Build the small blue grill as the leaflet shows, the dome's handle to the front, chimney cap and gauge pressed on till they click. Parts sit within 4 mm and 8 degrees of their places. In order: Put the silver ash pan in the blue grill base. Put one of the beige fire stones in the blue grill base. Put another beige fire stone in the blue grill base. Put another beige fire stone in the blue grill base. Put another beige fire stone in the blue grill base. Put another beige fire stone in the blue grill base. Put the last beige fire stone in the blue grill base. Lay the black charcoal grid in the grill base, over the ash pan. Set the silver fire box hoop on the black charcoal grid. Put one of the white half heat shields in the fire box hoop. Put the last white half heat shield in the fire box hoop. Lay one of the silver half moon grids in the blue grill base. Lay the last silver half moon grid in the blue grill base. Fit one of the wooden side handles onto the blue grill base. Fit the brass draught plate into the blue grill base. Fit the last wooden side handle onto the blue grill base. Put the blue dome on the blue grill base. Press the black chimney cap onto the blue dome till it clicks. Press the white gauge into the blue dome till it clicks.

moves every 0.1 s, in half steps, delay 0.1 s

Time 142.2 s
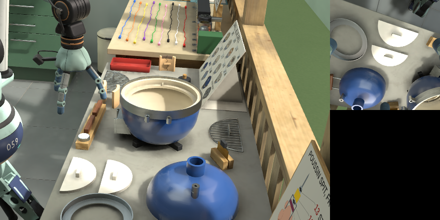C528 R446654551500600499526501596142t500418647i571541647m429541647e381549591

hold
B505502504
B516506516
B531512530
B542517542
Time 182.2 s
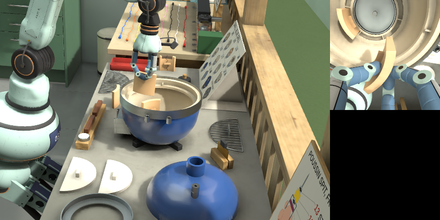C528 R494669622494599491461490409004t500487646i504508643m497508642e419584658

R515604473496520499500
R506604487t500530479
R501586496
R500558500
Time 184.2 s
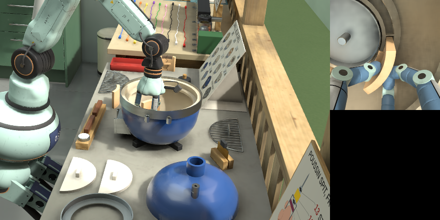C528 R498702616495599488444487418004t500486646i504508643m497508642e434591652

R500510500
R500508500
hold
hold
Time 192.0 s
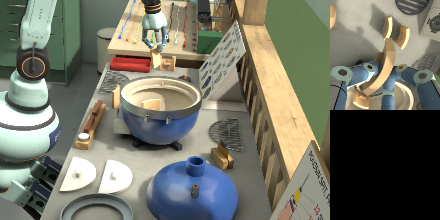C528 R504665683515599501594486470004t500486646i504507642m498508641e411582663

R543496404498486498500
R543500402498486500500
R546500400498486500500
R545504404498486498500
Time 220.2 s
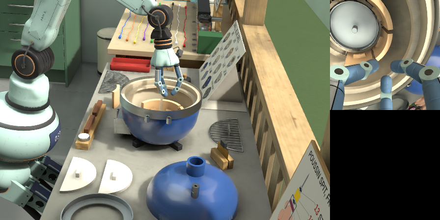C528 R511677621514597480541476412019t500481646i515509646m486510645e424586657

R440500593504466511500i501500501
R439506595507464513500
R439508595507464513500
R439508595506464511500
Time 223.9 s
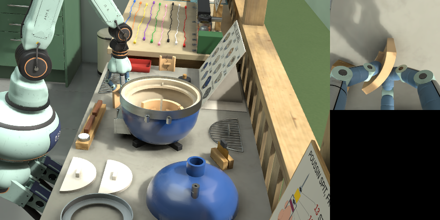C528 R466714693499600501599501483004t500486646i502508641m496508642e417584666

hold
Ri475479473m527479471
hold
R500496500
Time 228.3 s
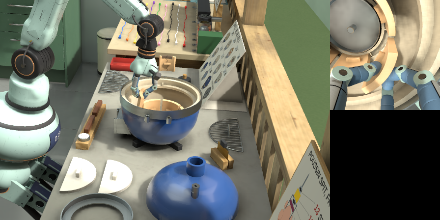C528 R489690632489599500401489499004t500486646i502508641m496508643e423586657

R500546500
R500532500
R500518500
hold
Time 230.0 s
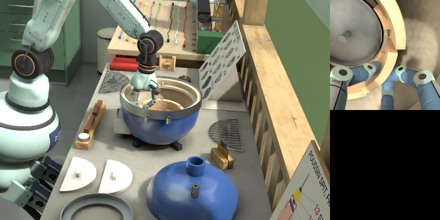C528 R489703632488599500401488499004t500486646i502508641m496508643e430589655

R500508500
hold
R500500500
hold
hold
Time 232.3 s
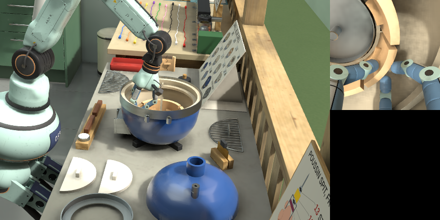C528 R488700632475597500403475499020t500481646i514510645m485510646e433591655

R507410517502496500500i501500501m499500501
R515410536504490497500
R526432560505482495500i501500500m499500500
R536458583505476495500
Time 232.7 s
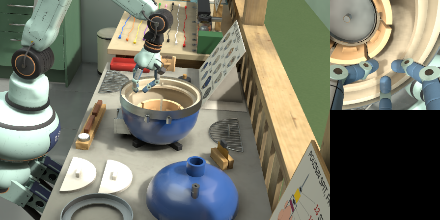C528 R489681636476597500403476496022t500481646i516510646m484510647e426587657

R542480594507472495500
R543498598507470493500m499500500
R543506600507470493500
R543508600507472493500
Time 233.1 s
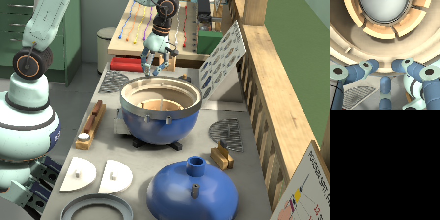C528 R498675655481598499405481475022t500481646i516510646m484510646e427587661

R545508599507472493500
R543510598506472491500
R543522596506472491500
R542536592505472493500
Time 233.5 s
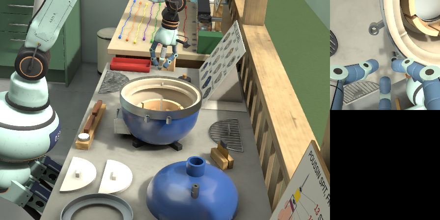C528 R508677677486599499412487454022t500481646i516510646m483510646e433591666

R541552588505474493500
R538564580504476491500
R533568577502478491500
R533570579503478493500
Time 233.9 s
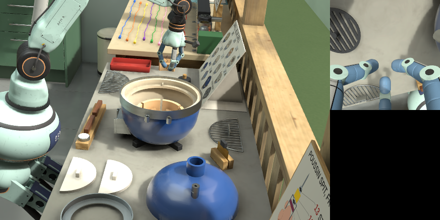C528 R517687696491600499423493437022t500481646i516510646m483510646e443597673

R537572578503476493500
R537570576503476493500
R532568573503478493500
R531568569502480491500
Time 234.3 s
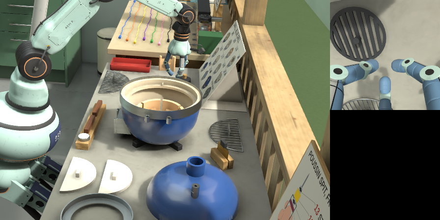C528 R525702714495600499435496424022t500481646i516510646m483510646e453607682

R525558556501482494500
R518542539501488496500
R510524520
R503508506502498498500
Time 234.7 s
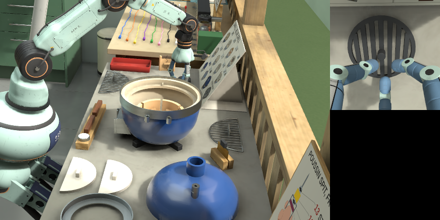C528 R530714726499600499445499416022t500481646i516510646m483510646e459617690

hold
hold
R502522500i501500500
R502542500
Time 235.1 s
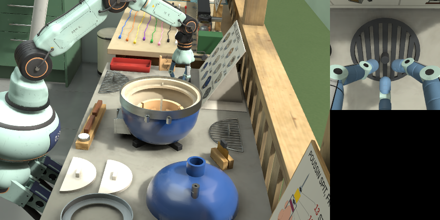C528 R531715727500600500446500416022t500481646i516510646m483510646e459617690

R502550500
R500542500
R500526500
hold
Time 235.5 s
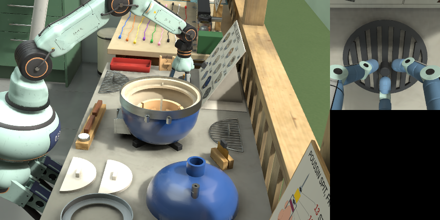C528 R531725727500600500446500416023t500481646i517510646m483510646e462621691

hold
hold
Rt500504500i496498500m504498500
hold
Rm504498500
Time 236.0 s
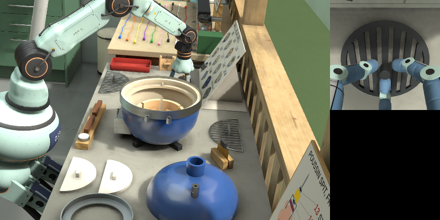C528 R531725727500600500446500416022t500481646i517510646m484510646e462621692

Rt500504500i496498500m504497500
Ri496498500m500499500
Rt500504501
Rt500501500i499499500m502498499
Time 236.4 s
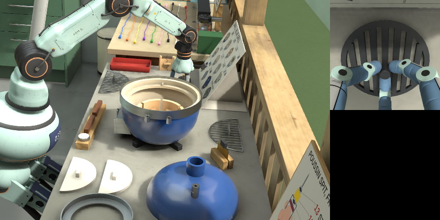C528 R531725727500600500446500416013t500486647i512508647m486508647e462621692

Rt500512493i484490490m519489489
Rt500522486i473484479m530483478
Rt500523485i472484477m530483477
Ri472484477m530483476
Rt500523485
Ri471484476m530482475
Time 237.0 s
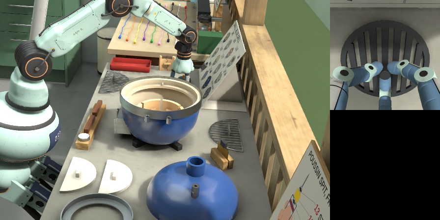C528 R531726727500600500446500416008t500488645i510506645m489507646e462621692

Rt500524484i471483475m531482474
Ri470483475m532481474
Ri470483474m532481473
Rt500525483i469482473m533480472
Ri468482472m533480471
Rt500526482i468482471m534480470
Rt500527481i467481470m534480469
Rm535479468
Rt500528480i466481468m535479467
R500494500i465480467m536478466
R500474500t500529479i465480466m537478465
R499452496
R495428483
R491412465
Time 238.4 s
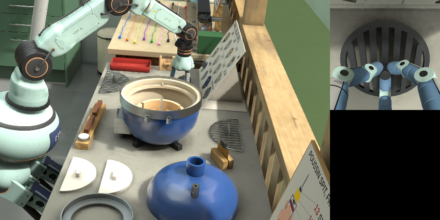C528 R531721727500600500446500416008t500488645i510506645m489507646e461619691

R488406449
R485410442
R485412440
R486412439
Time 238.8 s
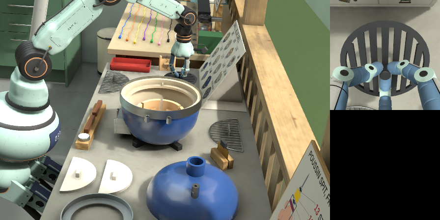C528 R529702717500600500446500416008t500488645i510506645m489507646e453608683

R484414438
R483416434
R482426424
R480442416
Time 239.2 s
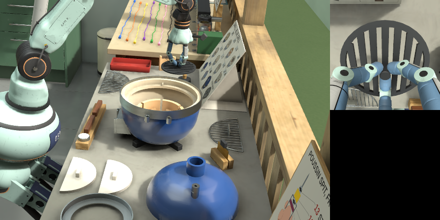C528 R525683703500600500446500416008t500488645i510506645m489507646e445598675

R478462404
R477480399
R477490399498500498500
R477496399
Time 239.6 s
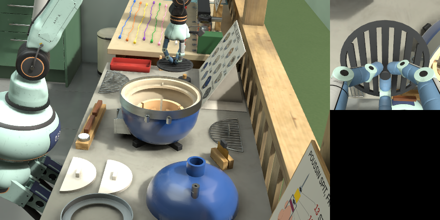C528 R520675683500600500446500416008t500488645i510506645m489507646e436592668

R477498399
R476498397
R476496397
R477498401
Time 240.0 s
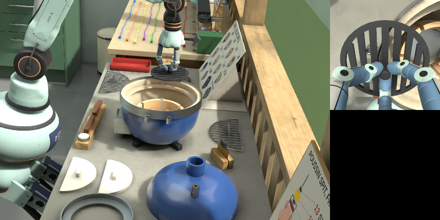C528 R515675660501600500446500416008t500488645i510506645m489507646e430589662

R477512402
R481530408
R484554428
R488572449
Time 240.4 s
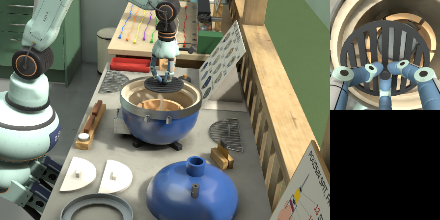C528 R510678638501600500446500416008t500488645i510506645m489507646e428588658

R494566477
R499548494
R500526500
hold
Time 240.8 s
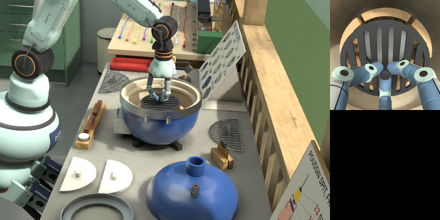C528 R508692631500600500446500416008t500488645i510506645m489507646e433590655

hold
hold
R500506500499500504500
R500514500498500509500
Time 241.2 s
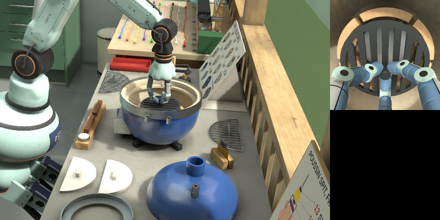C528 R508693631500600499446500416008t500488645i510506645m489507646e433591655

R502522500i464481466m536477464
R500526500
R498528500
R500528500
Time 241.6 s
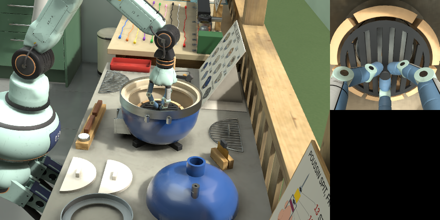C528 R508699631496600498446497416008t500488645i510507645m488507646e437593654

R500528500
R500524500
R500512500
R500502500
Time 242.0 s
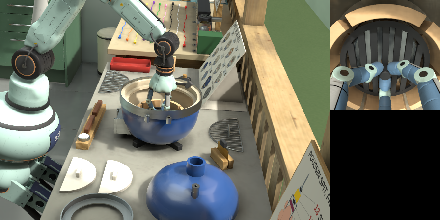C528 R508705631496600499446497416008t500488645i510507645m488507646e439594653

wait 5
R500498500
hold
hold
R500502500t500516491i479489486m522487485
Rt500499500i499500500m501500500
Rt500498500i502501500m498501500
Rt500496500i503502500m497502500
Rt500490500i510505500m491505500
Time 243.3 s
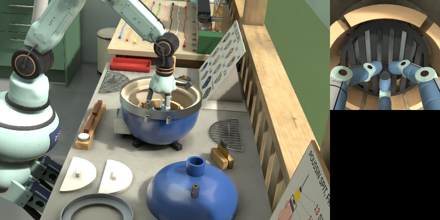C528 R508705631497600498446497416013t500486646i512508646m486508647e440595653

Rt500474500i523512500m479512499
Rt500466501i530517500m472516500
Ri524514500
Ri514508500
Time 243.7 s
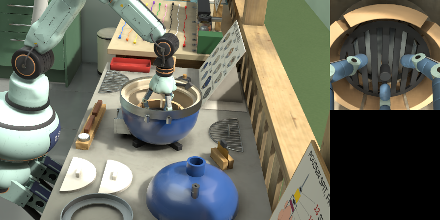C528 R508705631497600498446497416065t500458646i534520646m465520647e440595653

Rt500496500
hold
hold
R500488500
R500468500
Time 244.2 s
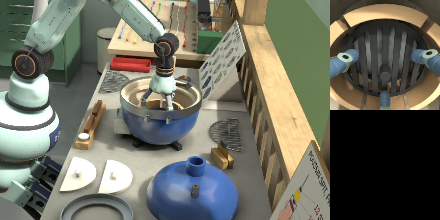C528 R508705631497600498446497416084t500450646i543525646m457525646e440595653

R498444498
R497424496
R493416483
R486416458
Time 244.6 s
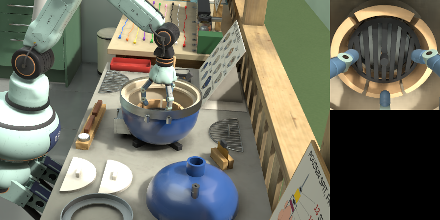C528 R508694631497600498446497416084t500450646i543525646m457525646e435592655

R477426431
R471450414500500500500
R468474398500500500500
R464490387500500500500
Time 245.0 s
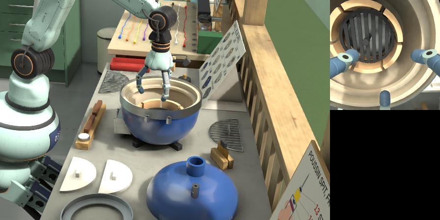C528 R503678617497600499446497416084t500450646i543525646m457525646e429589653

R460498377500500500500
R460500375
R460504377
R462512385498500498500
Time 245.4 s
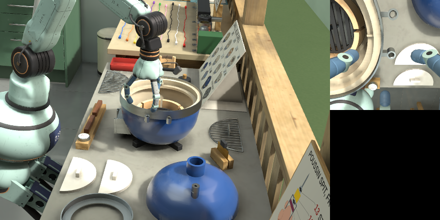C528 R495677591498600500446499416084t500450646i543525646m457525646e430591644

R465526393
R465542393
R465554389500500500500
R464558385
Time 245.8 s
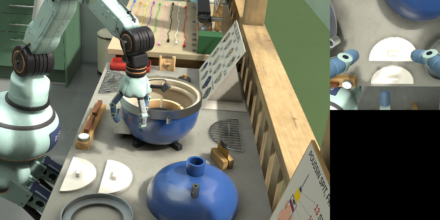C528 R486682567499600500446499416084t500450646i543525646m457525646e433596632

R463560381498500498500
R463562379
R463560381
R464558385
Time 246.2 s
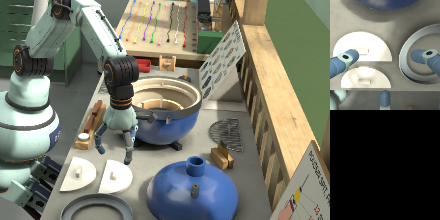C528 R477695541499600501446500416084t500450646i543525646m457525646e435608613

R465562393498500498500
R469568402
R478562425
R486552450
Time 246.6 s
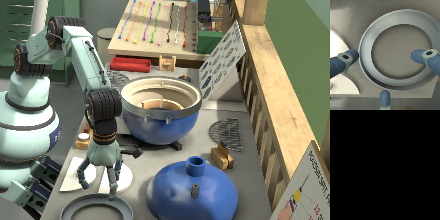C528 R469708518500600501446500416084t500450646i543525646m457525646e434626595

R495532474
R498514490
R500502498500500498500
hold
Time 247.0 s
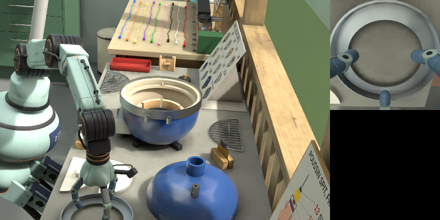C528 R467716511500600500446500416084t500450646i543525646m457525646e433635589

hold
R500518500t500488500i510506500m490506500
R498536500t500476500i521512500m480512500
R496542501t500473500i525514500m475514500
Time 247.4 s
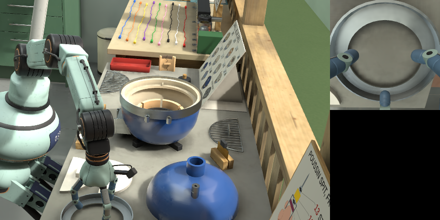C528 R467717511500600500446500416088t500448647i545526647m455526647e433636589

R496536501t500482501i519511500m481511500
R498520500t500492500i510506499
Rt500494500
Rt500496499
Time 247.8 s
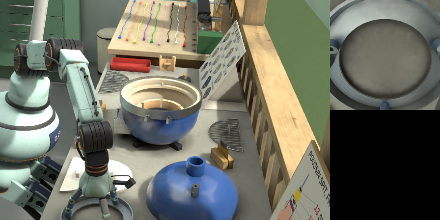C528 R466725511500600500446500416142t500421647i570541647m430541647e433638588

Rt500498499
Rt500494496i506503497m494504496
Rt500488493i512507493m488507492
Rm488507493
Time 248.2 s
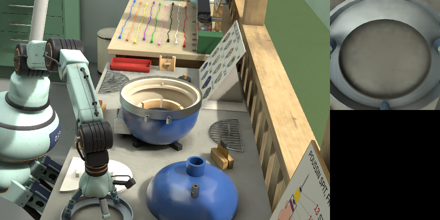C528 R466725511500600500446500416142t500417646i571541646m429541646e433638588

hold
R500500502t500489494i512507492m492504495
Rt500488493i516510488m487507491
Rt500487492i519512485m483509487
Rt500484490m481511485
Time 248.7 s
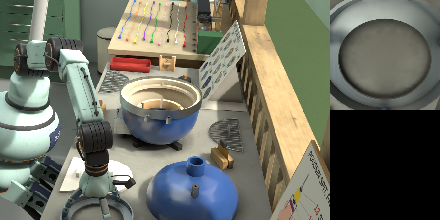C528 R466725511500600500446500416142t500411643i576543644m423545643e433638588

Rt500480488
Rt500478486i519512485m480510485
hold
R500500500500502500500
R500500500500502500500
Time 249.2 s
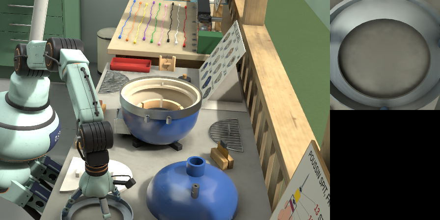C528 R466725511500600500446500416142t500411642i576543644m422544644e434637588

hold
R500498502
R500478502
R501454506
R506426521
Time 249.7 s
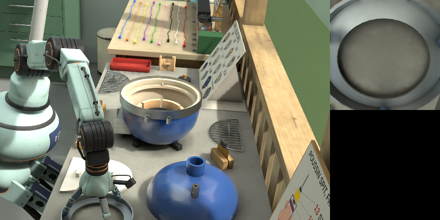C528 R466724511500600500446500416142t500410642i575543644m422543644e434637589

R514414542
R523416565
R525430579
R529434586
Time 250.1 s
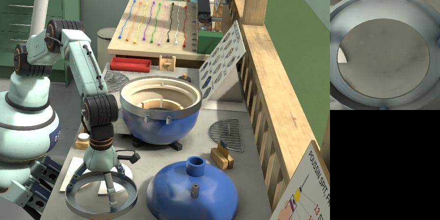C528 R469707519500600499445500416142t500410642i575543644m422543644e434624597

R529438586
R529438588
R529438590
R527438587
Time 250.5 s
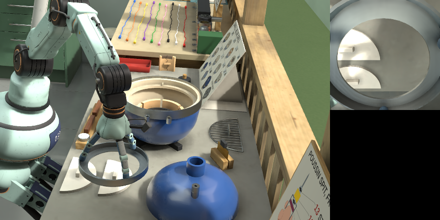C528 R476694538500600499445499416142t500410642i575542644m422543644e434608613

R529436588
R529440586
R529444588
R530454592
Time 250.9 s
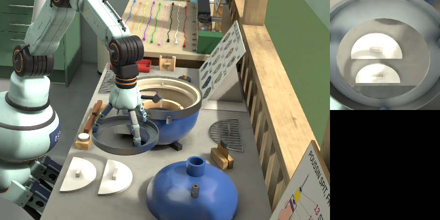C528 R482681557500600499445499416142t500410642i575542644m422543644e432598627

R533464598
R533478600
R533486600
R534490603
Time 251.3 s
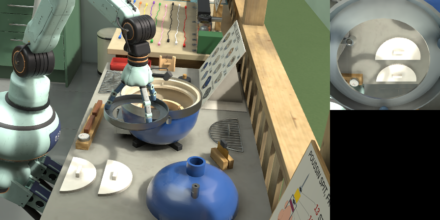C528 R489674578500600499445499416142t500410642i575542644m422542644e429592640

R534490602
R534492602
R534492603
R534492603
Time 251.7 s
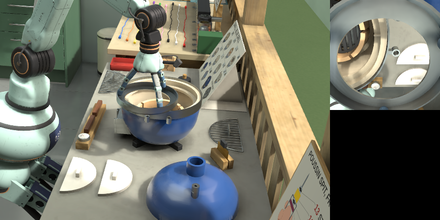C528 R497672601500600499445499416142t500410642i575542644m422542644e427588649

R534496602
R532518596
R528544584
R519570559
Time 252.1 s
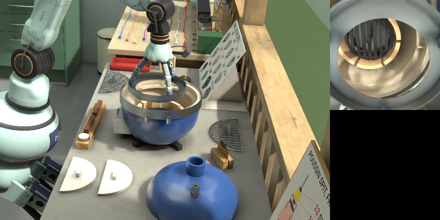C528 R505674623500600499445499416142t500410642i575542644m422542644e426587655

R512582532
R505574513
R500550502
R498524498
